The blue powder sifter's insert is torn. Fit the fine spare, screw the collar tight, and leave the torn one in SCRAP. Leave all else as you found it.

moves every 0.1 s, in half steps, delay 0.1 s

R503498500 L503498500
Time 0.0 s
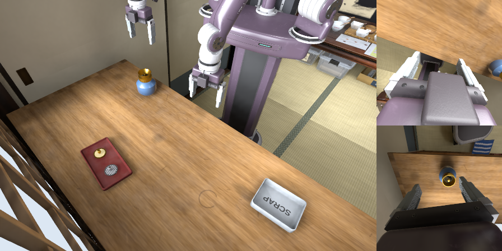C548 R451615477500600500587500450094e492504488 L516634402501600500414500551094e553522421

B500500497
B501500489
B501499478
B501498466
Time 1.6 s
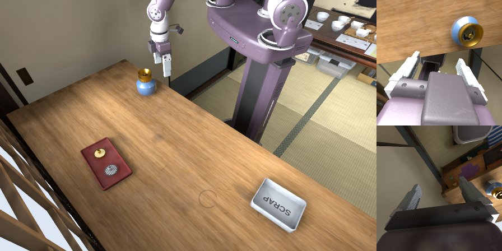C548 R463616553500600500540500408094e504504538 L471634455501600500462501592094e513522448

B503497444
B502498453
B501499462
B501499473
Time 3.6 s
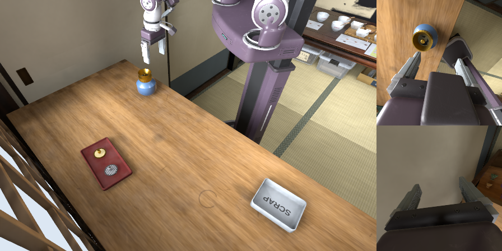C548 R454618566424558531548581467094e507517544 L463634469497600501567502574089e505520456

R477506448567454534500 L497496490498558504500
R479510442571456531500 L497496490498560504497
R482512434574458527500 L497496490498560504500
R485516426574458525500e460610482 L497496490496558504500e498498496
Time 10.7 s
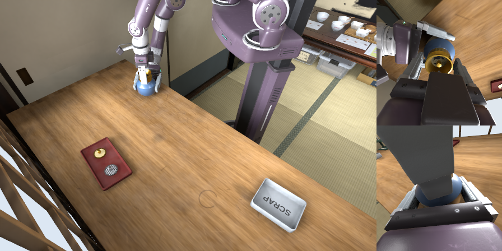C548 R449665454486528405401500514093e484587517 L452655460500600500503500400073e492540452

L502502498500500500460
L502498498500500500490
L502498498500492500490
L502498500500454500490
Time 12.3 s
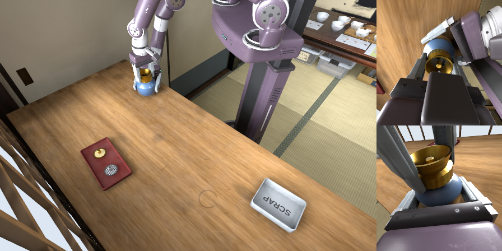C548 R449665454487528405401500514093e484587517 L452655460500600500564500577060e492541452

L502498498502388500500
L502498498502388500500
L502498500500388500500
L502498500500388500500
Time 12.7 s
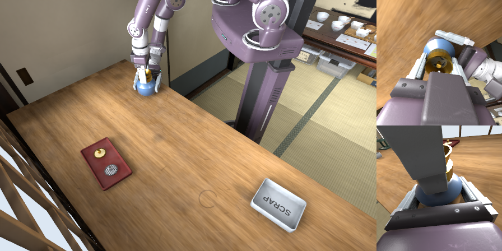C548 R449665454487528405401500514093e484587517 L452655460500600500485501599060e492541452

L502498500502390500500
L504498500502390502500
R502498498 L504498500502388502500
L502498500502388500500
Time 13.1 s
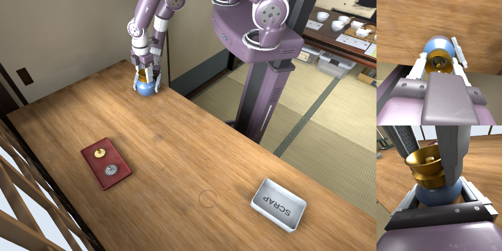C548 R449665454486528405401499514093e484587517 L452654460500600500417500556060e492541452

L502498500502388500500
L502498500502388502500
L502498500502388502500
L502498500502390502500
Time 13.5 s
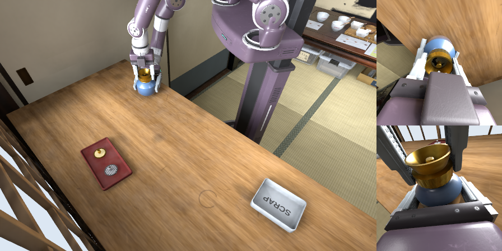C548 R449665454487528405401500514093e484587517 L452654460501600500403501475060e493541452

L502498500502390502500
L502498500500388502500
L502498500500396500500
L502498500500436502500
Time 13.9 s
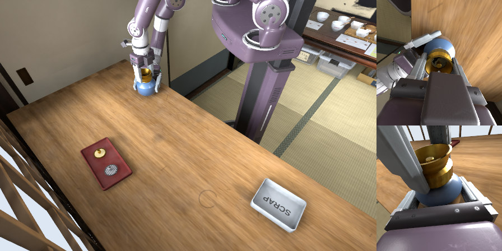C548 R449665454487528405401500514093e484587517 L452654460501600500451500413060e493541452

L502498500500476502500
hold
hold
L500500500500500500512
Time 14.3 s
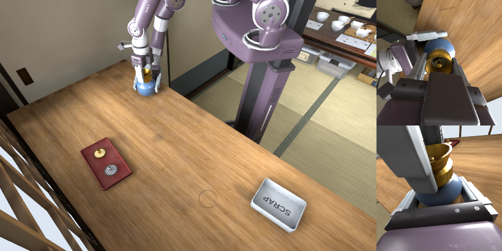C548 R449665454487528405401500514093e484587517 L452654460500600500461500408060e493541452

hold
hold
hold
L504498498500508502500
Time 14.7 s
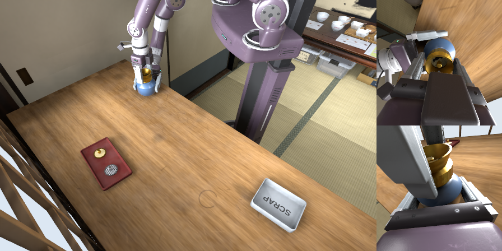C548 R449665454487528405401500514093e484587517 L452654460501600500461500408072e493541452

L502498498500546502500
L502498498500588500500
L502498498500606500500
L502498500500610500500
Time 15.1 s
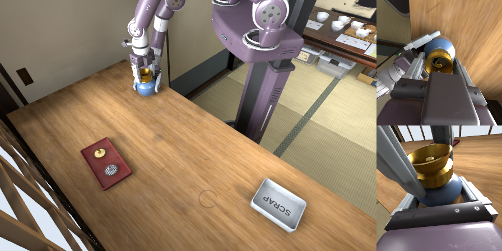C548 R449665454487528405401500514093e484587517 L452654460500600500419500441072e493541452

L502498500500610500500
L502498500500608500500
L502498498500608500500
L502498498500610500500
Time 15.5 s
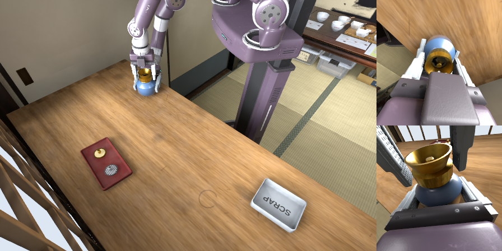C548 R449665454487528405401500514093e484587517 L452654460500600500402500519072e493541452

L502498498500610500500
L502498500500608502500
L502498500500608502500
L502498498498610500500
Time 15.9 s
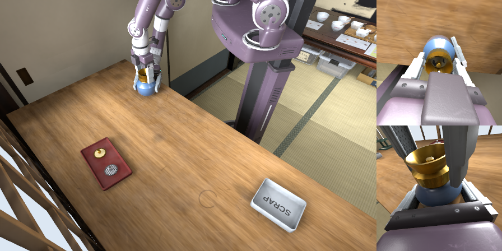C548 R449665454487528405401500514093e484587517 L452654460500600500447499585072e493541452

L502498498498610500500
L502500500500610500500
L502498500500610500500
L502498498498610500500
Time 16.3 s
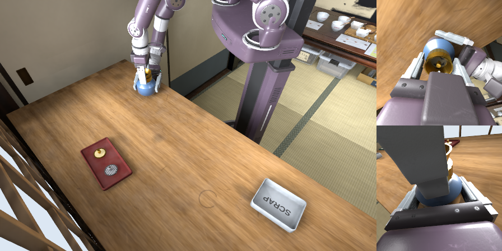C548 R449665454487528405401500514093e484587517 L452654460500600500526499596072e493541452

L502498498498610502500
L504498498500608500500
L502498500500608500500
L502498500500610500500
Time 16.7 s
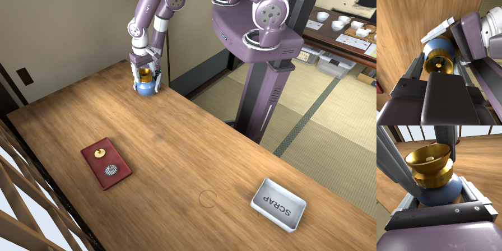C548 R449665454487528405401500514093e484587517 L452654460500600500588500547072e493541452

L502498498498610502500
L502498498498602502500
L502498500500564500500
hold
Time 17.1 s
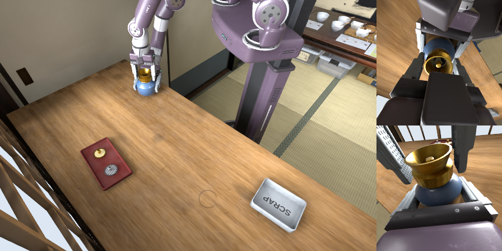C548 R449665454487528405401500514093e484587517 L452654460500600500598500480072e493541452

hold
L502498498500500500460
L502498498500500500460
L502498500500500500460
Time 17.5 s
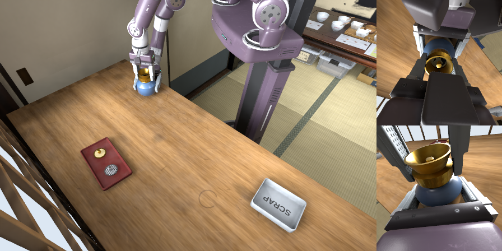C548 R449665454487528405401500514093e484587517 L452654460501600500598500479059e493541452

L502498500500500502490
L502498500500492502490
L502498500500454500490
L502498500500414500500
L502498498500394500500
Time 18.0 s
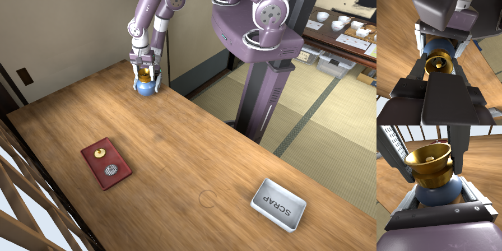C548 R449665454487528405401500514093e484587517 L452654460500600500600500502059e493541452

L502498498500390500500
L502498500500390500500
L502498500502392500500
L502498500502390500500
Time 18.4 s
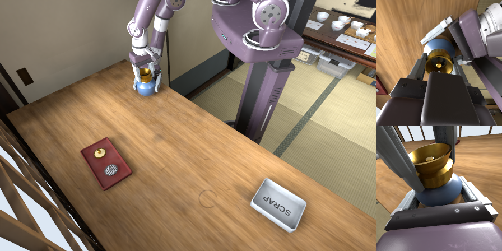C548 R449665454487528405401500514093e484587517 L452654460500600500567500574059e493541452

L502498500500390500500
L502498500502390500500
L502498500502390500500
L502498500502392500500
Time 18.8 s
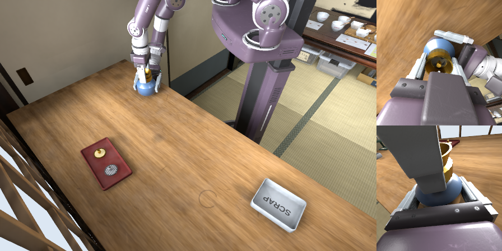C548 R449665454487528405401500514093e484587517 L452654460500600500491500600059e493541452

L502498500502392500500
L502498500502390500500
L502498500502390502500
L502498500502390502500
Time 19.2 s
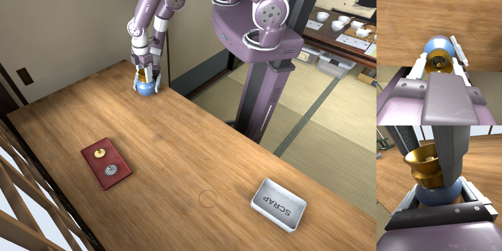C548 R449665454487528405401500514093e484587517 L452654460501600499421501561059e493541452

L502498500502390502500
L502498500502390502500
L502498500502392502500
L502498500502392502500
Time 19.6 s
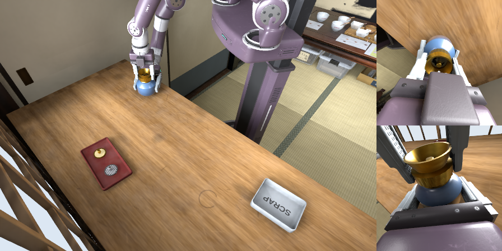C548 R449665454487528405401500514093e484587517 L452654460501600500401500484059e493541452

L502498500502390502500
L502498500502390502500
L500498500502398502500
L500498500500436502500
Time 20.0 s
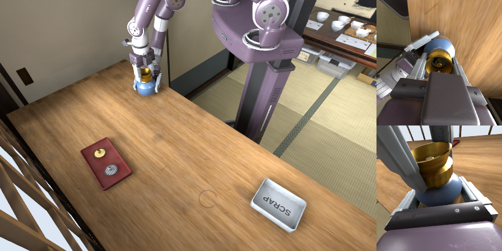C548 R449665454487528405401500514093e484587517 L452654460501600500444500417059e493541452

hold
L502498500500496502500
hold
hold
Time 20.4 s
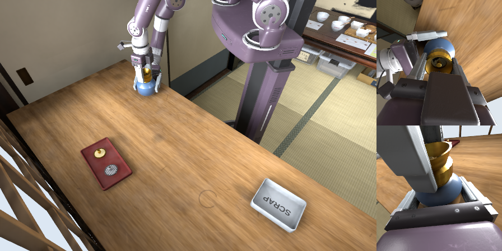C548 R449665454487528405401500514093e484587517 L452654460501600500461500408059e493541452

L502498500500500502513
hold
hold
hold
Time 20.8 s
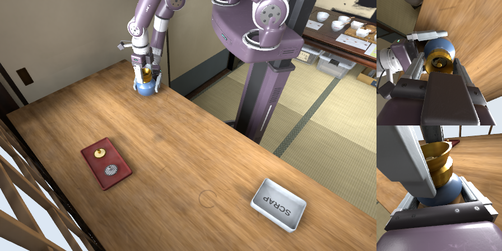C548 R449665454487528405401500514093e484587517 L452654460500600500461500408072e493541452

L502498498500508500500
L502498498500546500500
L500498500500588500500
L502498500500606500500
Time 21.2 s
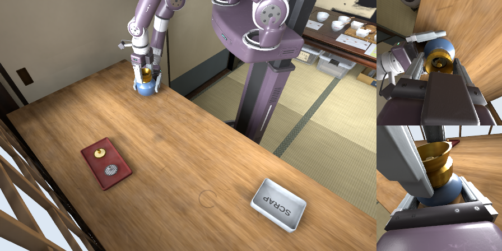C548 R449665454487528405401500514093e484587517 L452654460500600500440500420072e493541452

L502498500500608500500
L502498498500610500500
L502498498500610500500
L502498498500608500500
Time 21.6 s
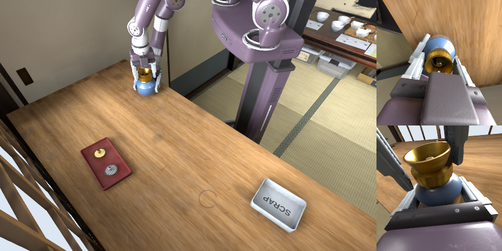C548 R449665454487528405401500514093e484587517 L452654460500600500401500489072e493541452

L502500500500610500500
L502500500500610500500
L502498500500610502500
L502498498500608502500e496498502
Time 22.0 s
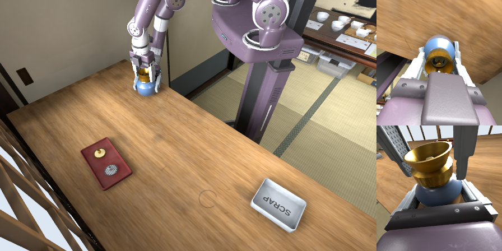C548 R449665454487528405401500514093e484587517 L452654460500600500424500565072e494541452

L502498498498608500500
L502498498498610500500
L502498500500610500500
L502498500500610500500
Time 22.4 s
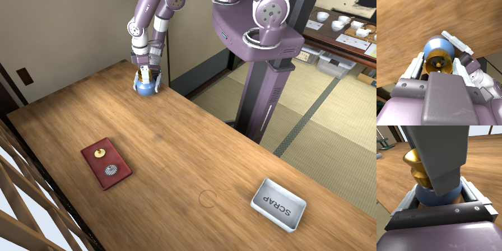C548 R449665454487528405401500514093e484587517 L452654460500600500496500600072e493540452

L502498500498608500500
L502498500498608502500
L502498500500610502500
L502498498500610500500
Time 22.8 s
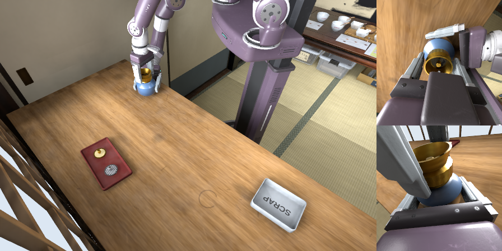C548 R449665454487528405401500514093e484587517 L452654460500600500570500571072e493540452

L502498498498610500500
L502498500498610500500
L502498500500602500500
L502498500500562500500
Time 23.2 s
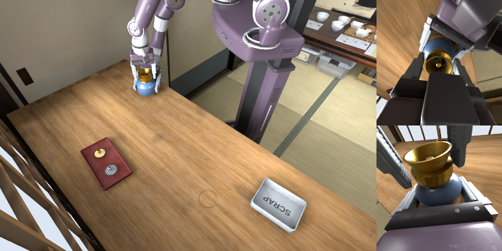C548 R449665454487528405401500514093e484587517 L452654460500600500600500497072e493541452

L502498498500522502500
hold
L502498500500500500460
L502498500500500500460
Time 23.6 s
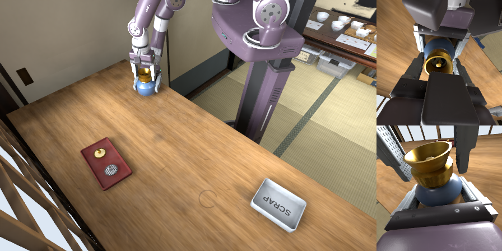C548 R449665454487528405401500514093e484587517 L452654460500600500598500479071e493540452

L502498500500498500460
L502498500500498500490
L502498500500492500490
L502498500500454500490
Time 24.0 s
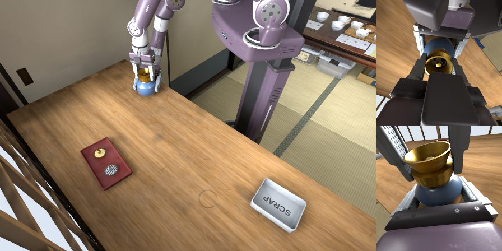C548 R449665454487528405401500514093e484587517 L452654460500600500598500480060e493540452

L502498500500414500500
L502498500502394500500
L502498500502392500500
L502498500502392500500
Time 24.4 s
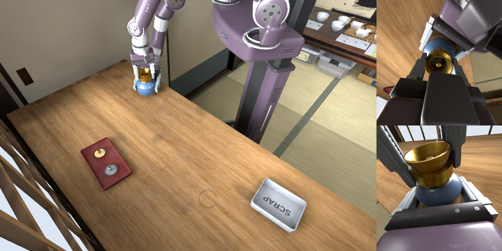C548 R449665454487528405401500514093e484587517 L452654460500600500591500542060e493540452

L502498500502390500500
L504498500502390500500
L504498500502390500500
L504498500502390500500
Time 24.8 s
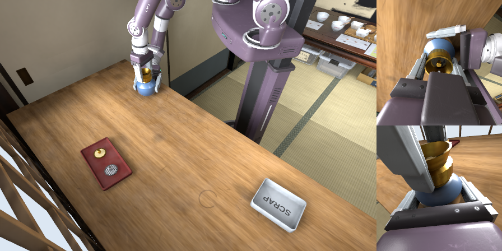C548 R449665454487528405401500514093e484587517 L452654460500600499532501595060e493540452

L504498500502392500500
L502498500502392500500
L502498500502390500500
L502498500502390502500
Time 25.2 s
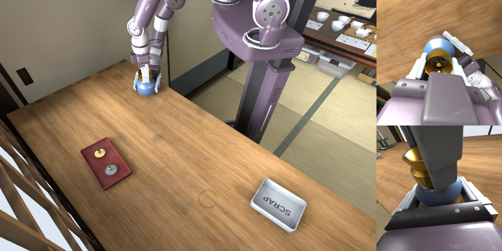C548 R449665454487528405401500514093e484587517 L452654460501600499453501588060e493541452

L504498502502390502500
L502498502502390502500
L502498502502390502500
L502498502502390502500
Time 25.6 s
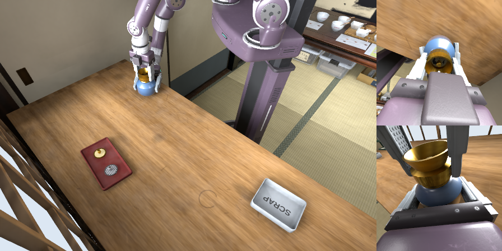C548 R449665454486528405401500514093e484587517 L452653460501600499403501525060e493540452

L502498502502392502500
L502498500502392502500
L502498500502390502500
L500498500502390502500
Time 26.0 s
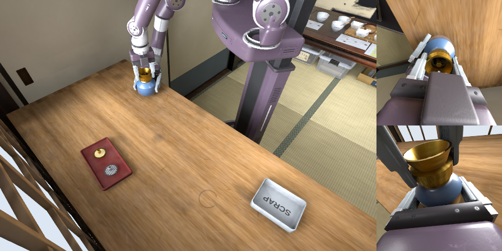C548 R449665454486528405401500514093e484587517 L452653460501600500416501446060e493540452

L500498502500398502500
L500498500500436502500
L502498500500476502500
hold
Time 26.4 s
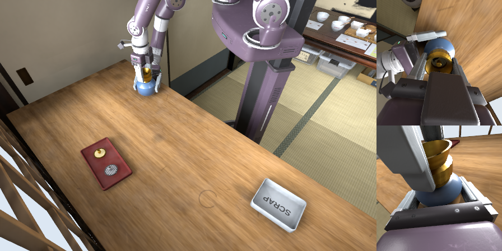C548 R449665454487528405401500514093e484587517 L452653460501600500460500408060e493540452

hold
L500498500500502502512
hold
hold
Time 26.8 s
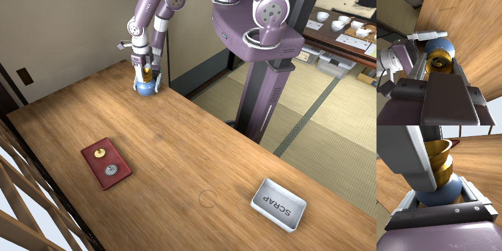C548 R449665454487528405401500514093e484587517 L452653460500600500460500408072e494540452

hold
L502498500500508500500
L502498500500544500500
L502498500500586500500
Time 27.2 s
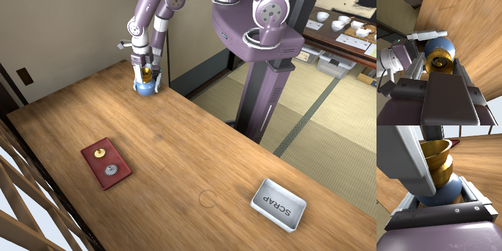C548 R449665454487528405401500514093e484587517 L452653460500600500454500411072e494540452

L502498498500606500500
L502500498500610500500
L502500498500610500500
L504498500498610502500
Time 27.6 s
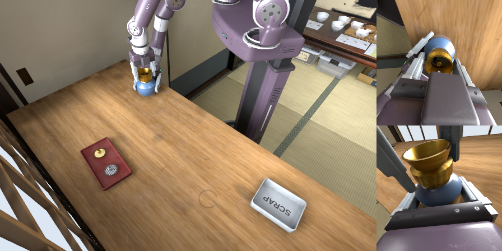C548 R449665454487528405401500514093e484587517 L452653460500600500405500469072e493540452

L504498500500608502500
L502498500500608500500
L500498498498610500500
L502498498498610500500
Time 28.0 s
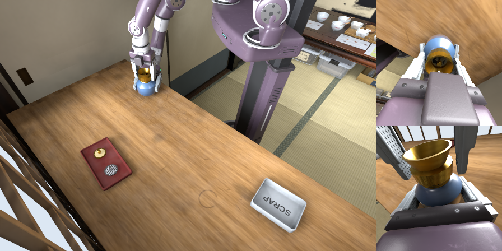C548 R449665454487528405401500514093e484587517 L452653460500600500412500548072e494540452

L502498500500608500500
L502498500500610500500
L502498500500610500500
L502498500498610500500
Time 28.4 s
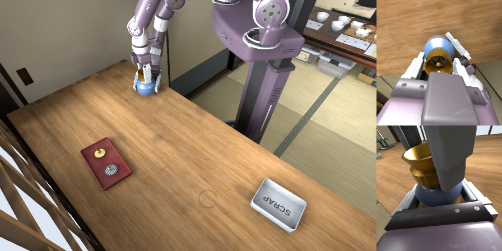C548 R449665454487528405401500514093e484587517 L452653460500600500476500597072e494540452

L502498498498608500500
L502498498500608500500
L502498498500610500500
L502498500500610502500
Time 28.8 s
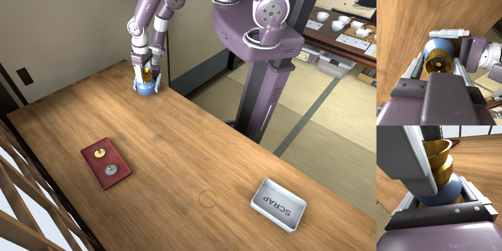C548 R449665454487528405401500514093e484587517 L452653460500600500554500584072e494540452

L502498500498610502500
L502498500498610500500
L502498500498610500500
L502498498500600500500
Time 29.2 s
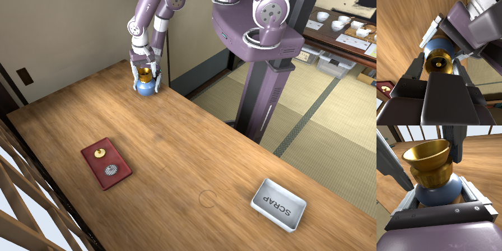C548 R449665454487528405401500514093e484587517 L452653460500600500599500517072e494540452

L502498498500562500500
L502498500500522500500
hold
L502498500500500502460
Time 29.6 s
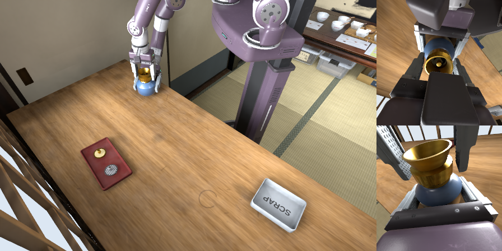C548 R449665454487528405401500514093e484587517 L452653460500600500598500479072e494540452

L502498498500500502460
L502498498500500500460
L502498498500500500490
L502498498500492500490
